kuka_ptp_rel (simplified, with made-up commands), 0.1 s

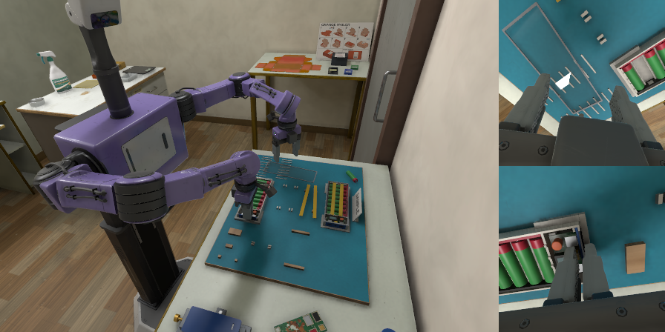R joints 104 6 68 94 81 82 51, 422 59 46, 0 0 -100, 14 -99 0, 10. L joints 94 71 91 111 -49 -115 38, 467 321 131, 0 1 -100, -65 -76 -1, 73. Torso joints 806. Base. Camera 730 -516 723, -36 72 -59, 91 42 -5

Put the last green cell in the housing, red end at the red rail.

R: PTP_REL {A1 1.31, A2 1.62, A3 0.40, A4 1.38, A5 0.56, A6 0.81, A7 -0.78}
L: PTP_REL {A1 -2.43, A2 -2.60, A3 2.20, A4 -3.96, A5 -1.70, A6 -1.56, A7 -7.57}
